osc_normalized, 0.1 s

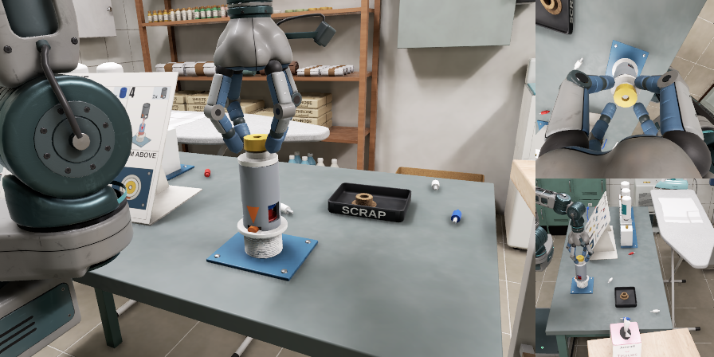R 392 -224 190, 0 0 -100, -90 43 0, 53, tips 0 -36 157, 35 0 158, 0 36 158, -36 0 157. Base. Camera -99 -521 328, 82 47 -33, 48 -87 -5

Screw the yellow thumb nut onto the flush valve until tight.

[0.000, 0.000, 0.000, 0.000, 0.000, -0.006, 0.41, 0.000, 0.032, -0.001, -0.040, 0.000, 0.000, 0.000, -0.038, 0.000, 0.036, 0.000, 0.000, 0.000, 0.000, 0.000]
